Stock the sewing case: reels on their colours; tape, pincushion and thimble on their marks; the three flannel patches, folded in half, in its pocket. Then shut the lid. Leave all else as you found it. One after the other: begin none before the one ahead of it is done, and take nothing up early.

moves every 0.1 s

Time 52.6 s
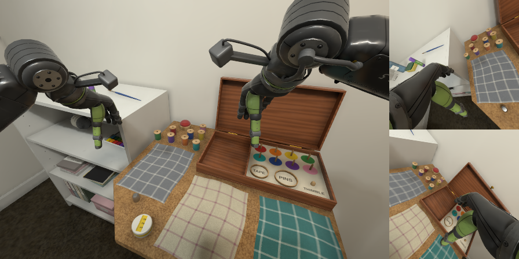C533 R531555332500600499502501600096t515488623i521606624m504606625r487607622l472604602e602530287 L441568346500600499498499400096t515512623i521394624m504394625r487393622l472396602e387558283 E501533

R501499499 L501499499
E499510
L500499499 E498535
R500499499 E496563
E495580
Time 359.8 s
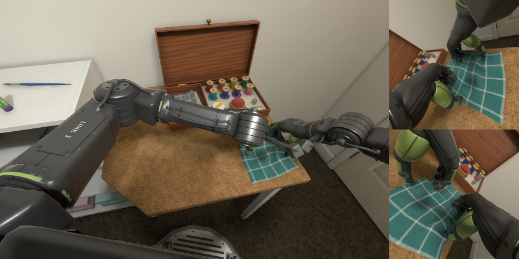C552 R575628330501600501457500590067t515505624i521587625m504588625r488588622l473588610e631563249 L547622323500600500447500415046t515484624i521423625m504423625r488422622l472420610e458568319 E509552

Rt501502500
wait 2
Rt501494501i500508500m500507500r500508500l500507497
Rt501481498i500519499m500517500r500516500l500512495
Rt501478497m500516501
Rt501478494m500511500r500509499
R500503497t501485495m500505500r500505499l499507497
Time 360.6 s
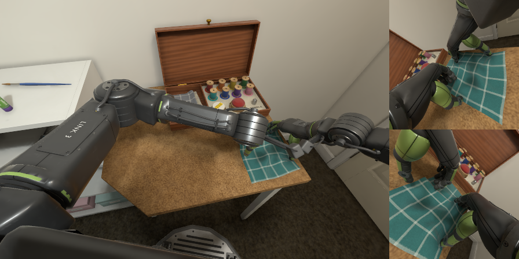C552 R575628330500600501457499590096t516484621i521605624m504604625r488604622l473598606e631563249 L547622323500600500447500415046t515484624i521423625m504423625r488422622l472420610e458568319 E509552

Rt500498500m500505500l499507497
Rt499506503
Rm500504500r500501500
R499503499m500505500
Rt500504501m500505499
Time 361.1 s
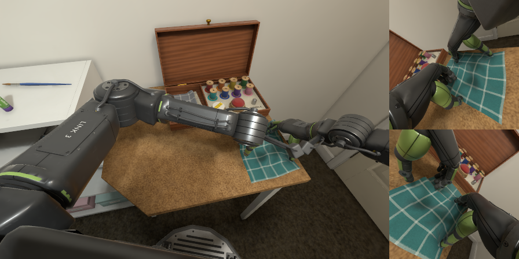C552 R575629330500600502457498590096t515485622i521605624m504605626r488607621l473603603e631563248 L547621323500600500447500415046t515484624i521423625m504423625r488422622l472420610e458568319 E509552

Rm500506499
R499503500t500505502
hold
hold
Rt500506502
Rm500506500
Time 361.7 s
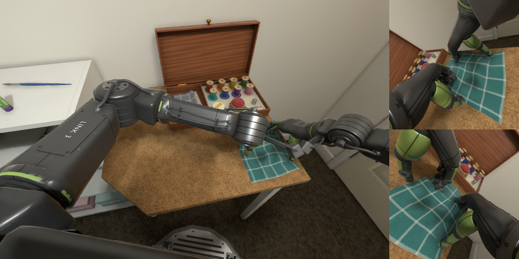C552 R575629330500600501457499590096t515486622i521605624m504606625r488607621l473603603e631563249 L547621323500600500447500415046t515484624i521423625m504423625r488422622l472420610e458569319 E509552

Rt500506502
R499498500
R499495500m500506499
R499492500499499500500m500500499
R499488499498499500500t500498500m500496500
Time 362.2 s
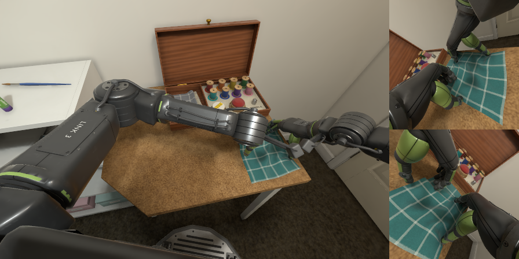C552 R575627330500600500457500590096t515492624i521605624m504611625r488607621l473603603e631562248 L547622323500600500447500415046t515484624i521423625m504423625r488422622l472420610e458568318 E509552

R499488499t500496499
R499492499
hold
Rm500499500
hold
Rt500508501i500492501m500491500r500491500l500493504
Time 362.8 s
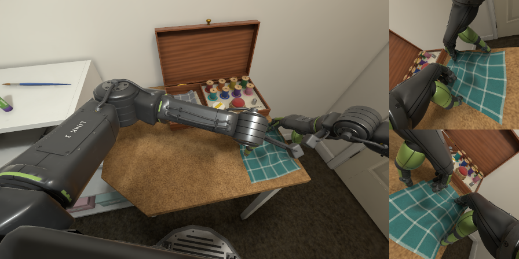C552 R575624330500600499456501590096t515488623i521605624m504606625r488607621l473603603e631561248 L547621323500600500447500415046t515484624i521423625m504423625r488422622l472420610e458568318 E509552

R500497500t500516501i500488501m500488500r500487500l500490505
R500495499t500515501i500490500m500488500r500488500l500490505
R500494499501500500500t500512500i500494498m500488500r500488500l500489503
R500495499t500513500i500492499m500488500r500487500l500489501
Rt500512500i500488500m500488500r500488500l500494500
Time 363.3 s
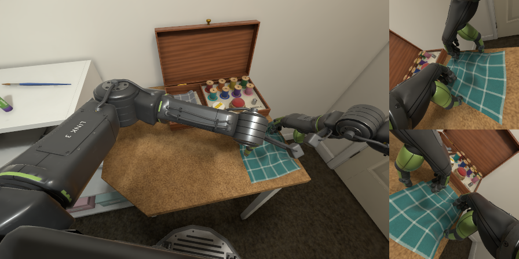C552 R575622330500600500456500590066t515508624i521590625m504588625r488587621l473585609e631561248 L547621323500600500447500415046t515484624i521423625m504423625r488422622l472420610e458568318 E509552

Rt500505500i500488500m500490500r500495500l500496500
Rt500503500i500495500m500495500r500495500l500497500
Rt500499500m499500500
Rt500510499i500496500m500498500
Rt500501500i500499500m500499500
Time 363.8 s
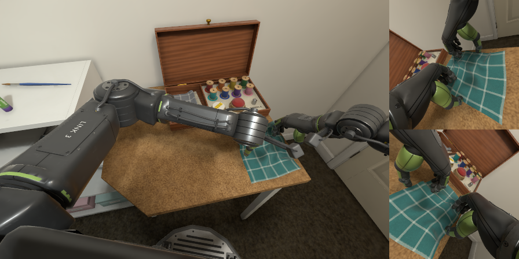C552 R576622330500600500456500590048t515516624i521579625m504579625r488578621l473580609e631561248 L547621323500600500447500415046t515484624i521423625m504423625r488422622l472420610e458568318 E509552

Rt500511498i500493499m500495499
Rt500497500i501500500m500499500
Ri500501500
hold
hold
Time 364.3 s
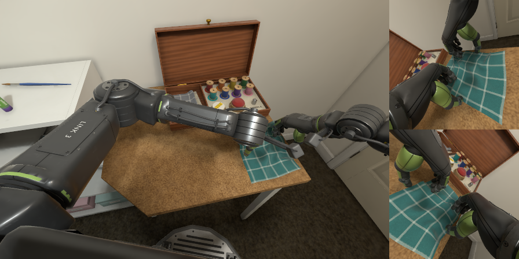C552 R576622330500600500456500590046t515517624i521577625m504577625r488578621l473580609e631561248 L547621323500600500447500415046t515484624i521423625m504423625r488422622l472420610e458568318 E509552

hold
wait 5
R499502500 L500502500499501500500
R499506501 L500506500
R499508501 L500508500500502500500
R499507501 L501507500
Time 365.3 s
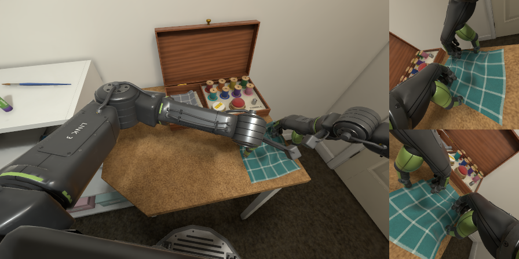C552 R576625330500600500456500590046t515517624i521577625m504577625r488578621l473580609e631562248 L547624323500600500445500417046t515484624i521423625m504423625r488422622l472420610e457570318 E509552

R500507501 L501507500500501500500
R500506501 L501507499500501500500
R499503501 L501504499
hold
R499499499
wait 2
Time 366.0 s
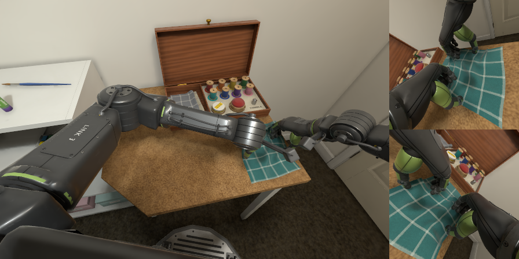C552 R576628331500600500456500590046t515517624i521577625m504577625r488578621l473580609e631563249 L548627323500600499444499417046t515484624i521423625m504423625r488422622l472420610e458572318 E509552

hold
R499500499 L499500499
R499502500 L499502499
R499503500 L499503499
R499504499 L499505499
hold
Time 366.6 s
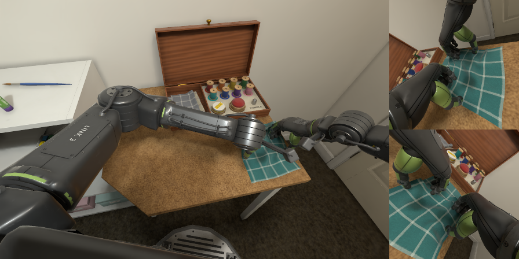C552 R576628331500600500456500590046t515516624i521577625m504577625r488578621l473580609e631563250 L548628324500600500444500417046t515484624i521423625m503423625r488422622l472420610e459572318 E509552

R499504499500500501500m500501500
L499505499500501500500i500500501
Rt500501501 Lm501499501
L498504499
Rt501501501 Li501499500
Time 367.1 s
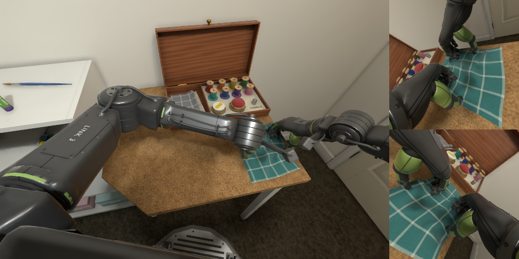C552 R576628331500600500456500590047t514516625i521577625m504577625r488578621l473580609e631563250 L548627324501600500443500418046t515484624i521423626m504423625r488422622l472420610e458572318 E509552

R500505499 Li501499500
Lt500500501
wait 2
Rt501506500i500496500m500495500r500495500l500495500 Lt500495500i500505500m500505500r500506500l500503500
hold
Ri500496500m500495500r500495500l500495500 Lt500494500i500506500m500506500r500506499l500503500
Ri500496500m500495500r500495500l500495500 Li500506500m500506500r500506499l500504500
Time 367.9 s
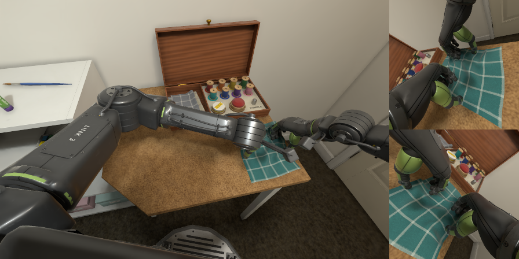C552 R576628331500600500456500590041t515517625i521573625m504572625r488573621l473574609e631563250 L548627324500600500443500418041t514483625i521428626m504426626r488429622l472423610e458572318 E509552

Rt500506499i500496500m500495500r500495500l500495500 Lt500498500i500506500m500506500r500506500
Ri500496500m500495500r500495500l500495500 Li500507499m500506499l500504500
Rt500502499i500496500m500495500r500495500l500495500 Li500507499m500502499r500505500l500504500
Ri500496500m500495500r500495500l500495500 Lt501498499i500506500r500505500l500505500
Ri500495500m500495500r500495500l500495500 Lr500505500l500505500
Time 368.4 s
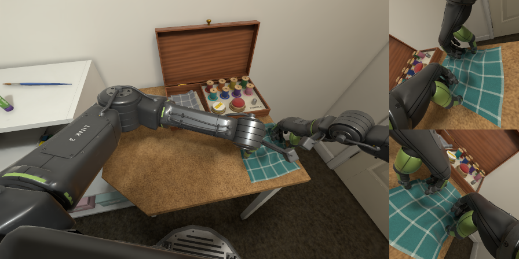C552 R576628332500600500456500590036t514516624i521569625m504564625r488565622l472566609e631563250 L548627324500600499443499418034t514482624i521437625m504429625r488437622l472430610e458572318 E509552

Rt501502500i500495500m500495500r500495500l500495500 Li500504500r500505500l500506500
Rt501502500i500494500m500495500r500495500l500495500 L498505500i500505500r500505500l500506500
Ri500494500m500495500r500495500l500495500 Li500505500r500505500l501506500
Ri500498499m500495500r500495500l500495500 Lt501495500i499502499m500501500r500498500l501503500
Rm500495500r500495500l500495500 Lt501482497i499508497m500505499r500497500
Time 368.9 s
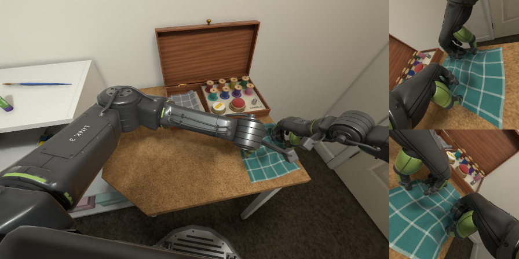C552 R576628332499600501456499590032t515515624i521566626m504557625r488558622l472559609e631563250 L549627324501600500443501418032t515482624i521440626m504429625r488443622l473438610e458572318 E509552

Rm500495500r500495500l500495500 Lt502471492i499514494m500508498r500498500l500501500
Rm500495500r500495500l500495500 Lt503465489i499517493m500509497
Rt501507500i500499500m500498499r500501500l500501500 Li499512495m500507498r500502500l500503500
Rt501521497i500492498m501496498r500502500 Lt502486495i499510497m500507499r500504500l500504500
Rt503534492i499486496m501493496r500502500 Lt503488496i499512497m500506500r500504500l500504500
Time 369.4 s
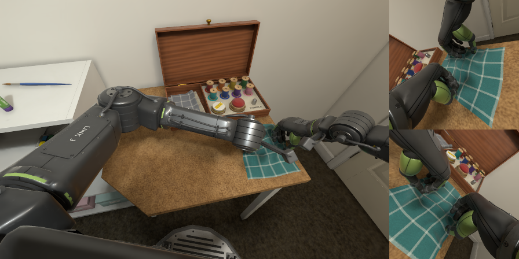C552 R576628331500600500456500590023t515519624i521561624m504552624r488555622l472556609e631563250 L548628324500600500443500418000t514457619i520450623m504440622r488443622l472442610e458572318 E509552

Rt503538489i499484495m501492496r500499500l501500500 Lt504487495i500513496m500505500r500504500l500504500
Rt503531489i500488496m500492497r500497500l501497500 Lt504484493i500515494m500505499r500505500l500505500
Rt502518493i500491497m500493498r500496500l500495500 Lt505483493i498516494m500506499r500505500l500505500
Rt502519493i500490497m500492498r500495500l500495500 Lr500505500l500504499
Rt502519492i499489496m501492498r500496500l500496500 Lt506485494i498516493m500504499r500504500l500503499
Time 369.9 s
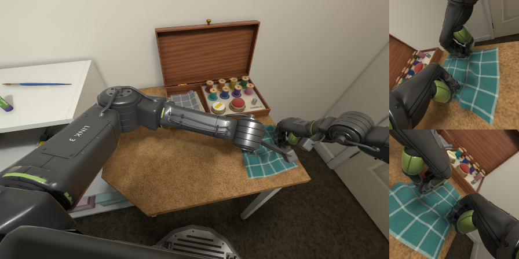C552 R576629331499600500456499590000t516539621i521554623m504547623r488551622l472552609e631563250 L548628324501600500443500418000t512453619i522454624m504446623r487450622l472448609e458572318 E509552

Rt502521492i499487496m501491498r500496500l500497500 Lt506484493i497516492m500505499r500504500l500503500
Rt502521491i499486495m501492497 Lt506483493m501506499
Rt502522490 Lt507483492
Rt501523489i499486494 Lt507483492m501507498
hold
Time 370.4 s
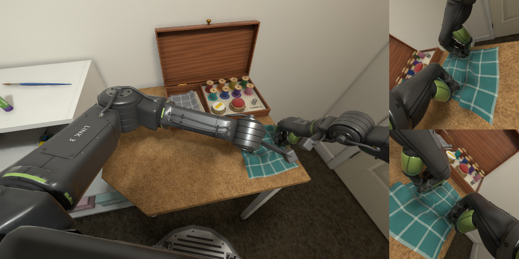C552 R576628332499600501456499590000t518540621i523552624m506545624r488547622l472549609e631563249 L548628324501600500443500418000t511451619i521456624m504446624r487453622l472451609e458572318 E509552

hold
Rt501520491
hold
R499502498 L498502499
R499501498i497487495 L498501499
R499498498 L498499499
R498494498 L498495499t507482491
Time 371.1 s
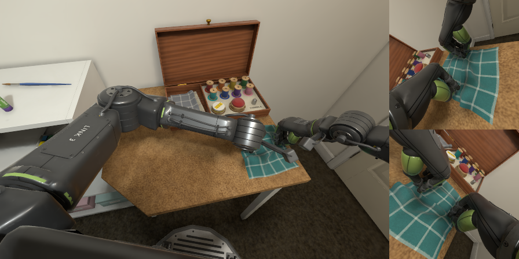C552 R576628331499600500456500590000t517546620i523551625m505543623r488547622l472549609e631563249 L548628324500600500443500418000t511451619i521456624m504446625r487454622l472451609e458572318 E509552

R498490498t502517492i496486493 L498491499m500508496
R499486498500501499500 L499488499
R499489498i497485493 L499491499
Rt502518491i500483492
L499499499
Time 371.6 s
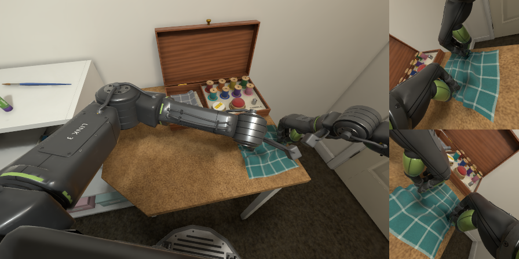C552 R576624331500600500457500590000t516546620i520553625m505542623r488547622l472549609e631562249 L548624323500600500443500418000t511451619i521456624m503446625r487454622l472451609e458570318 E509552

Ri500483492m499499498r500504500l500504500 Lt507483492i499511494r500496500l500496500
Ri494487494 Lt505491496i500506497m501505498
Rt502515492m500499498 Lt504499499i501501499m500503499
Rt502507497i499490496m500501500 Lt503507502i502497501m500501500
Rt500498500i498495498m500503501 Lt502509502i500496501m500500501
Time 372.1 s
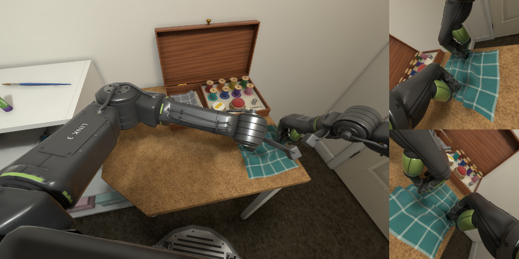C552 R576624331500600500457500590000t516549619i524551625m505545623r488551622l472553609e631562248 L548624323500600500443500418000t512453620i522454624m503446625r487450622l472447609e458570318 E509552

Rt499489503i498499500m499504502 Li501497501
Rt499488503i499500501m499505503 Lt501507502i501497501m501500500
Rm499505502 Lm500500499
Lt501504502i500497501m500503499
Rt500505498i499495498m500499499 Lm500503500
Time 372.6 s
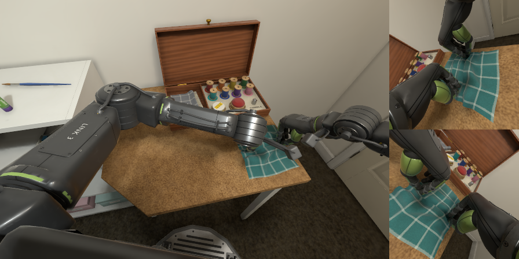C552 R576624331500600500457500590000t515537622i522552626m503549625r488551622l472553609e631562248 L548624323500600500443500418000t513460622i523451625m504446625r487450622l472447609e458570318 E509552

Rt502516494i499490495m501496498 Lt501505501i499496501m500498500r500495500l500497500
R498498499t501512496i499496497m501499499r500503500l500502500 L497497499t501514501i500485501m500482501r500484500l500484500
R497498498t500497501i500510502m500508501r500508500l498509501 L494495499i500482501l500485500
R496498498t500484503i500515502m499520503r500511500l500514500 L492495499i499487500m500488500r500491499
R496498498t500481503i501515501m500515501r500514500 L492495498i499493499r500493500l501494500
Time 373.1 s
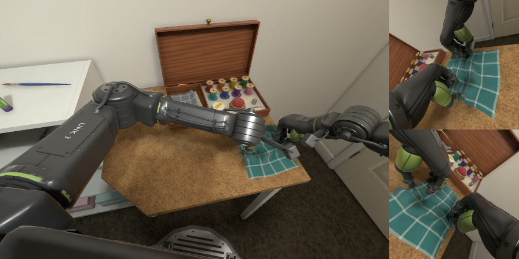C552 R575624330500600500457500590004t515538622i522557626m504557625r488558622l471561610e631562249 L546623323500600500443500418028t514475624i522432626m504431626r487435622l472432610e456570318 E509552

Rt500486502i499512500m500511500r500511500l501507499 L495496498t501501501i499498499
Rt500494501l501505500 L498497499t501500501
Li499500500r500499500
Rt500501501i499500499m500501500
Ri500499499
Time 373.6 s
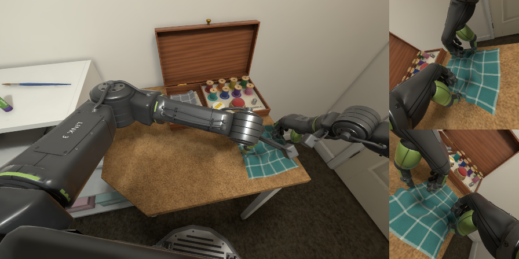C552 R574624330500600500457500590029t515525624i521568626m504568625r488569622l473570610e631562249 L545622323500600499443500418030t515476625i521431626m504431626r487430622l473429610e455569319 E509552

hold
hold
R499503499500499500500
R499507499
R499508499
R499507499
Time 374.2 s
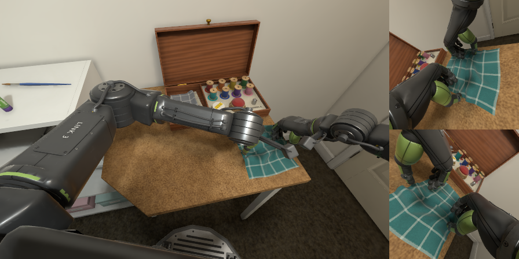C552 R574626330500600500456500590028t515526625i521568625m504568625r488569622l473570610e631563249 L545622323500600500443500418030t515476625i521431626m504431626r487430622l473429610e455569318 E509552

R499504499
hold
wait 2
R499500500
R499501500
R499502499
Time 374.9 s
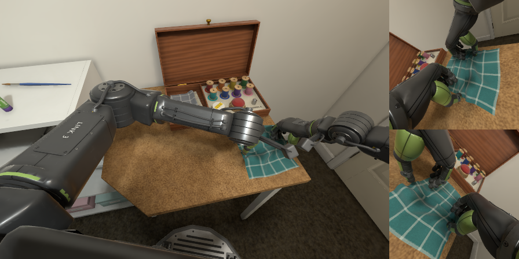C552 R574628330500600500456500590028t515525625i521568625m504568625r488569622l473570610e631563249 L545622323500600500443500418030t515476625i521431626m504431626r487430622l473429610e455569319 E509552

R499503499
hold
Rt501500500
hold
hold
Rt501501499
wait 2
Rt501501500
Rm501501500
Rt501511500i500490500m500495500r500495500l500495500
Rm500493500
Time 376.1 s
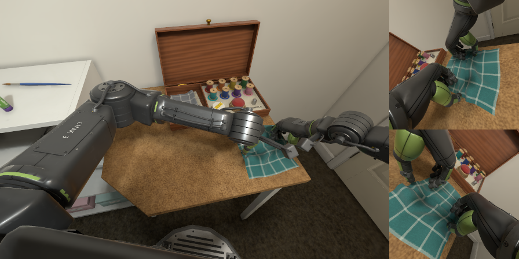C552 R574628330500600500456500590028t515525624i521567626m504567625r488568622l472569610e631563249 L545622323500600500443500418030t515476625i521431626m504431626r487430622l473429610e455569319 E509552

Rt500504500i500497500m500499500r500494500l500494500
Rt501512497i499495498m500497499r500492500l500492500
Rt502523493i499490497m500494498r500492500l500493500
Rt504534487i499484494m500490497
Rt504528488m501492497
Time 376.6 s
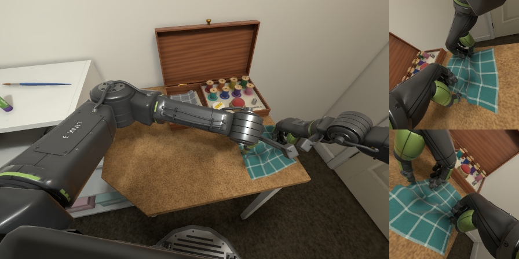C552 R574629330500600500456500590001t516541621i521555624m504559624r488556622l472559610e630563249 L545622323500600499443500418030t515476625i521431626m504431626r487430622l473429610e455569319 E509552

Ri500489495m501493498l500498500
Rt503521490i500488495r500499500
Rm500493498r500498500 L499499499
Rt502520491i498488496l500498500
Rt501517492i498489496r500498500
Rt501515494i499490497m500495499
Rt501512495i500491497l500499500
